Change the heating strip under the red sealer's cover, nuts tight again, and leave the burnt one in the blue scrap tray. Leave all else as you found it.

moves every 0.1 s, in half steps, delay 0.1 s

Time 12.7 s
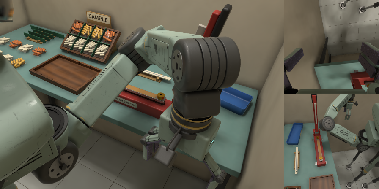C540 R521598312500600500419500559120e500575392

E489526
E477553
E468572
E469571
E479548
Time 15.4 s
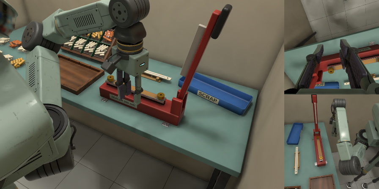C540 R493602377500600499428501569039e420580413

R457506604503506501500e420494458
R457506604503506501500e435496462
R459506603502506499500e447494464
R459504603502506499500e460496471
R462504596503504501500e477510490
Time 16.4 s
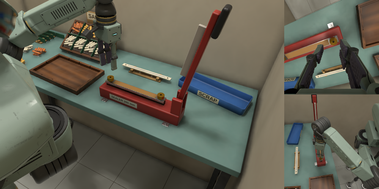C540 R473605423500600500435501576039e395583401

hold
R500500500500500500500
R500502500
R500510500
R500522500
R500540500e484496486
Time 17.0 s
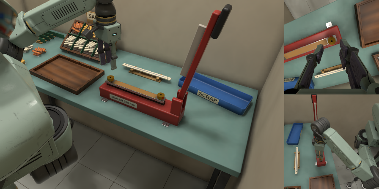C540 R473606424500600500435500576039e395584402

R498552501e478492480
R498550501e483504489
R500542500
R500532500
R500524500
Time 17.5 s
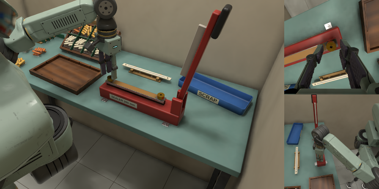C540 R473617424500600500435500576039e391585399

R500512500
hold
R500500500
R500500500500500500476
hold
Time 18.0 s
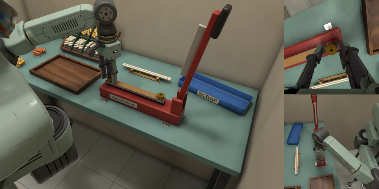C540 R473620424500600500435500576039e391587400

hold
hold
hold
hold
hold
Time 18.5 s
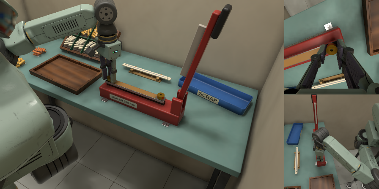C540 R473620424500600500435500576025e391587400

hold
hold
hold
R498500501500454500500
R500500500500408500500e494452471
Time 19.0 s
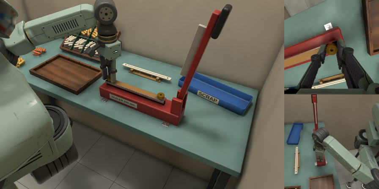C540 R473620424500600500433500574024e391587400

R500500500500386500500e496466479
R500500500500382500500e499482489
R498500501500384500500e503494496
R500500500500384500500e501504502
R500500500500388500500e503500501
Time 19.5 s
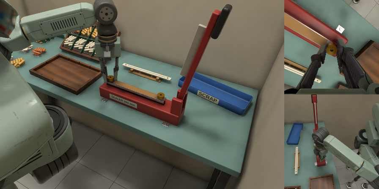C540 R473620424500600500402500481024e390580396

R500500500500388500500e502496499
R500500500500386500500e502504504
R500500500500384500500e501502502
R500500500500386500500e502496499
R500500500500386500500e502502504
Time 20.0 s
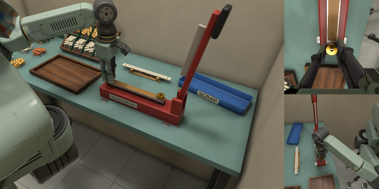C540 R473620424500600500466500406024e390581396

R500500500500388500500e502498499
R500500500500386500500e502498499
R500500500500386500500e502504504
R500500500500386500500e500498500
R500500500500388500500e504494498
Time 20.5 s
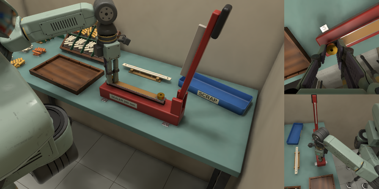C540 R473620424500600500564500423024e390581396

R500500500500386500500e502504504
R501500502500386500500e503500501
R501500502500386500500e502496499
R501500502500388500500e502504504
R501500502500388500500e500498500
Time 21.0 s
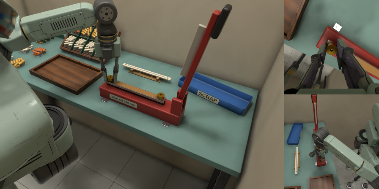C540 R473620424500600500597500525024e390581396

R501500502500384500500e502496499
R501500502500392500510e501494497
R501500502500430500508
R500500500500476500500
R499500498501538502500e504524516
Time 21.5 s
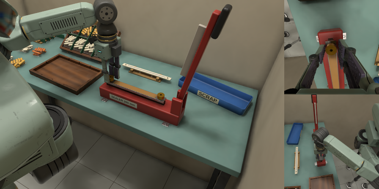C540 R473620424500600500555500583032e390580395

R500500500500588500500
R501502502500608500500e502528517
R500500500500614500500e501510506
R499500498500614500500e501502502
R500500500500614500500e501494497
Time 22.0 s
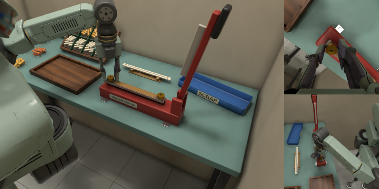C540 R473620424500600500599500516032e390585399

R500500500500614500500e500500500
R500500500500616500500e501502502
R501500502500614500500e501494497
R500500500500614500500e500500500
R499500498500616500500e501502502
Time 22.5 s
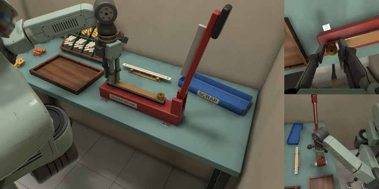C540 R473620424500600500564500423032e390585399

R500500500500616500500e500500500
R500500500500614500500e499498498
R500500500500614500500e500500500
R500500500500614500500e499498498
R500500500500614500500e502506504
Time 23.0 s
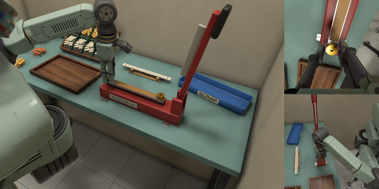C540 R473620424500600500465500406032e390585399

R500500500500612500500e501502502
R500500500500614500500e501494497
R500500500500616500500e500500500
R500500500498612501500e501500502
R500500500498612501500e501494497
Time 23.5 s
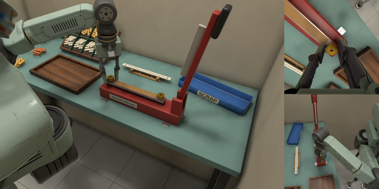C540 R473620424500600500402500483032e390586399

R500500500500616500500e500500500
R500500500500616500500e500502500
R500500500500608500487e501510506
R500500500500568500500
R500500500500530500500
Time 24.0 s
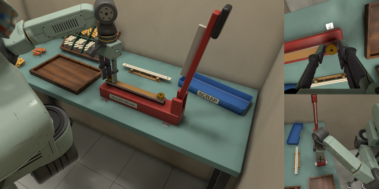C540 R473620424500600500431500573031e391586399

R500500500500506500500
R498500501500490500500
R498500501500450500500
R498500501500410500492e494454471
R498500501500388500500e496458475
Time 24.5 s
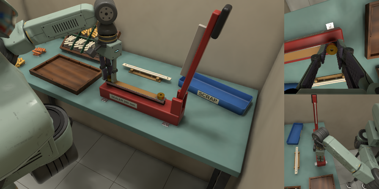C540 R473620424500600500420500560024e391586399

R498500501500386500500e501480488
R500500500500382500500e501496497
R500500500500384500500e503500501
R500500500500386500500e502498499
R500500500500386500500e502496499
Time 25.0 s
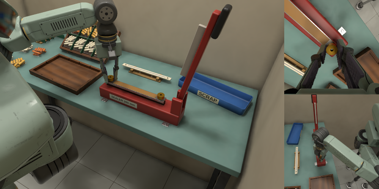C540 R473620424500600500412500452024e390581396

R500500500500386500500e501500502
R500500500500388500500e501500502
R500500500500386500500e501502502
R500500500500386500500e503500501
R500500500500386500500e502498499
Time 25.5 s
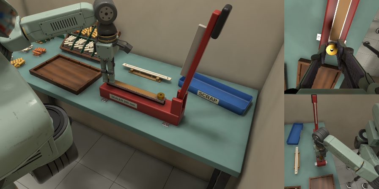C540 R473620424500600500486500401024e390581396

R500500500500386500500e502496499
R500500500500386500500e500500500
R502500499500384500500e501502502
R503500501500386500500e503500501
R501500502500388500500e501500502
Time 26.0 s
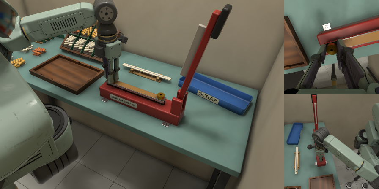C540 R473620424500600500579500438024e390581396

R501500502500386500500e501500502
R501500502500386500500e501500502
R501500502500386500500e500500500
R501500502500386500500e502498499
R501500502501386502500e503500501
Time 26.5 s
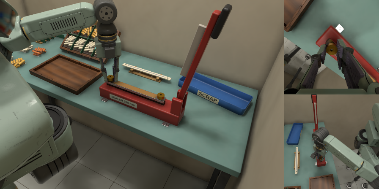C540 R473620424500600500594500535024e390581396

R501500502501392502500e502496499
R501500502500432500500e500498500
R501500502500474500500
hold
hold
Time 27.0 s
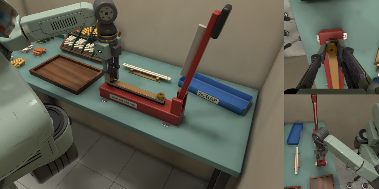C540 R473620424500600500555500583024e390580396

R501500502500498500510
R501500502500504500508
R501500502500544500500
R500500500500588500500
R498500501500610500500e502530517
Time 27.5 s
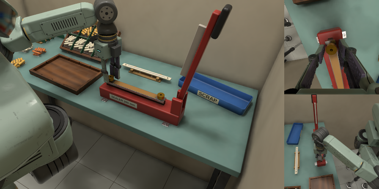C540 R473620424500600500571500570032e390582397

R500500500500614500500e502506504
R500500500500614500500e501502502
R500500500500616500500e500500500
R500500500500614500500e498494496
R500500500500616500500e500500500
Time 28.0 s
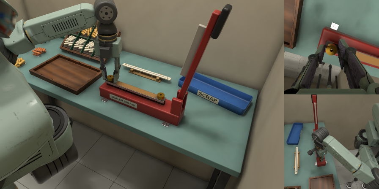C540 R473620424500600500597500474032e391586399

R500500500500614500500e500500500
R500500500500614500500e499506503
R500500500500614500500e498502501
R500500500500612500500e498494496
R500500500500614500500e499500498
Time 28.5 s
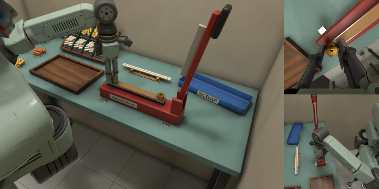C540 R473620424500600500527500404032e391586399

R500500500500614500500e501504502
R500500500499612498500e498496496
R500500500500616500500e500498500
R500500500500614500500e501502502
R500500500498616501500e501502502
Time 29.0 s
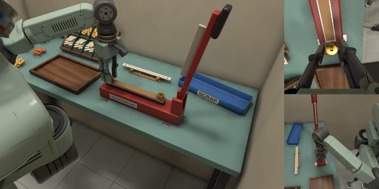C540 R473620424500600500430500429032e390585399

R500500500500614500500e500500500
R500500500500614500500e500500500
R500500500500614500500e499498498
R500500500500612500500e499498498
R500500500500612500500e499498498
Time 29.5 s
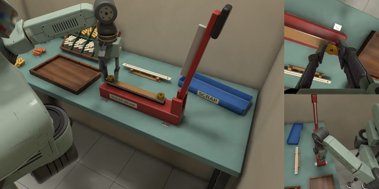C540 R473620424500600500403500524032e391586399

R500500500500608500487e502514508
R500500500500570500500
R500500500500530500500
R500500500500506500500
R500500500500488500500
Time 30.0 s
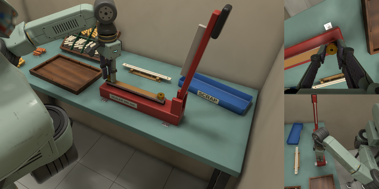C540 R473620424500600500436500577025e391588401

R500500500500450500500
R500500500500410500492e494452471
R500500500501390502500e498454474
R500500500501386502500e499474485
R500500500500386500500e501496497
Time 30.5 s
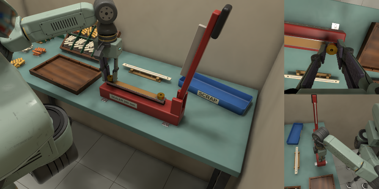C540 R473620424500600500403500523024e390581397

R500500500500384500500e500500500
R500500500500386500500e500498500
R500500500500384500500e501502502
R500500500500388500500e501502502
R500500500500388500500e501496497
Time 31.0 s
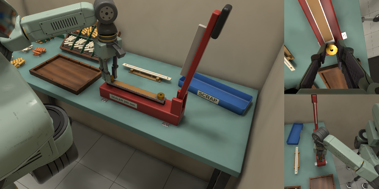C540 R473620424500600500431500428024e390581396

R500500500500386500500e500500500
R500500500500386500500e501502502
R500500500500384500500e500498500
R500500500500386500500e501502502
R500500500500384500500e500500500
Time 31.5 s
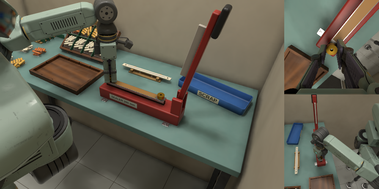C540 R473620424500600500527500404024e390580396

R500500500500384500500e501496497
R501500502500386500500e501502502
R501500502500388500500e501508506
R501500502500384500500e500498500
R501500502501386502500e502496499
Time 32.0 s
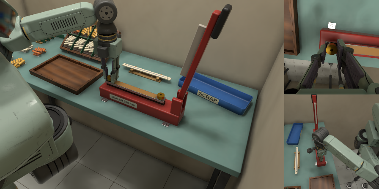C540 R473620424500600499597500474024e390581396

R501500502501386502500e501504502
R501500502501386502500e502504504
R501500502501388502500e500498500
R501500502501392502500e499496498
R501500502500432500500
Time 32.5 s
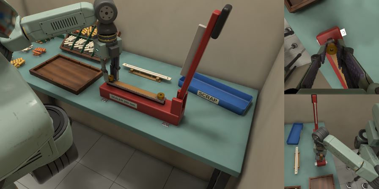C540 R473620424500600500572500569024e390581396

R501500502500472500500e500500500
hold
hold
R500500500500500500500
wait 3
R500500500500498500510
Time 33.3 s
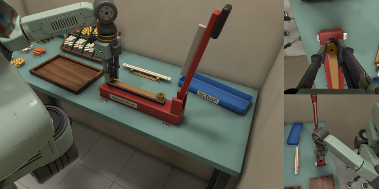C540 R473620424500600500555500583024e390581396

R500500500500504500508
R500500500500544500500
R500500500500588500500
R500500500500612500500e504526516
R500500500500614500500e501502502
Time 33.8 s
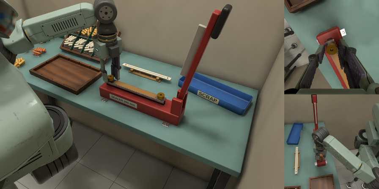C540 R473620424500600500589500545032e391586399

R500500500500612500500e499496498
R500500500500614500500e499498498
R500500500500614500500e500500500
R500500500500614500500e500508504
R500500500500616500500e498502501
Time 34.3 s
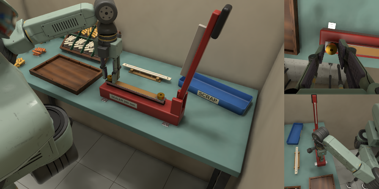C540 R473619424500600500590500456032e391585399

R500500500500616500500e498496496
R500500500500614500500e500500500
R500500500499614498500e500502500
R500500500499616498500e498496496
R500500500500614500500e501502502
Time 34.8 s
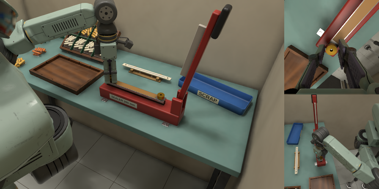C540 R473620424500600500506500400032e391586399

R500500500500612500500e501502502
R500500500500616500500e501494497
R500500500500616500500e500500500
R500500500500616500500e500500500
R501502502500616500500e502506504
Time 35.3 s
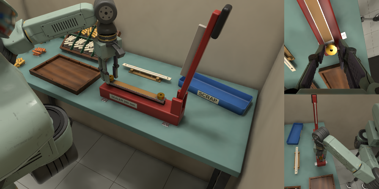C540 R473620424500600500417500445032e390585399

R500500500500612500500e501502502
R500500500500616500500e498494496
R500500500500614500500e500498500
R500500500500614500500e501504502
R500500500500606500487
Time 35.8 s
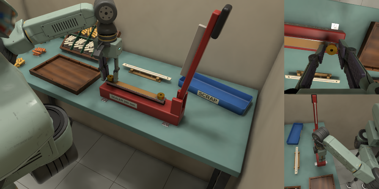C540 R473620424500600500410500544032e390585399

R500498500500568500500e504520512
R500500500500530500500
R500500500500506500500
R500500500500490500500
R500500500500450500500
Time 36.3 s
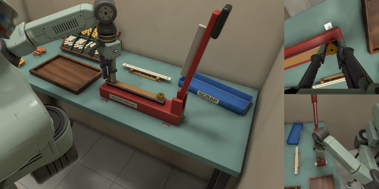C540 R473620424500600500434500575024e391588401

R500500500500410500492e495454473
R498500501500390500500
R498500501500388500500e499474485
R499500498498386501500e500498500
R499500498498386501500e501500502
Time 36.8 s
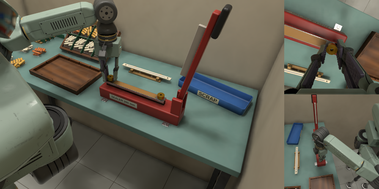C540 R473620424500600500400500503024e390580396

R499500498500384500500e502498499
R499500498500388500500e501502502
R499500498498386501500e500500500
R499500498500386500500e500500500
R499500498500384500500e501502502
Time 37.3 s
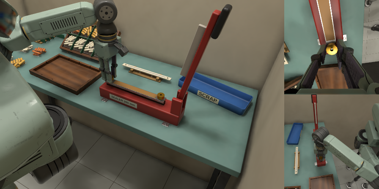C540 R473619424500600500448500415024e390580396

R499500498498386501500e502498499
R502500499500384500500e502498499
R502500499500386500500e501502502
R502500499500388500500e500504504
R502500499500388500500e500500500
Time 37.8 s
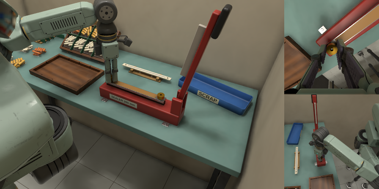C540 R473619424500600500547500412024e390580396

R502500499500386500500e501502502
R502500499500386500500e501502502
R502500499500386500500e500498500
R500500500500386500500e501502502
R500500500500386500500e500502500
